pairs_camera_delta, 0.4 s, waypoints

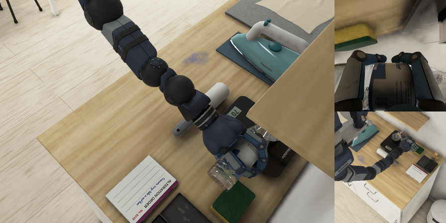R 204 131 623, 70 71 1, 60 -59 -54, 19, tips 0 -22 140, 17 -2 139, -1 13 139, -12 -1 139. Base. Camera 1597, 5 -55 -83

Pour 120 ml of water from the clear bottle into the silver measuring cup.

position x=-2 y=+4 z=+1 rotation rx=-3.0 ry=-2.7 rz=+2.0 grip=-18 thumb thumb_x=+0 thumb_y=+16 thumb_z=-4 index index_x=-18 index_y=+2 index_z=-8 middle middle_x=+1 middle_y=-18 middle_z=-9 ring ring_x=+19 ring_y=+1 ring_z=-9
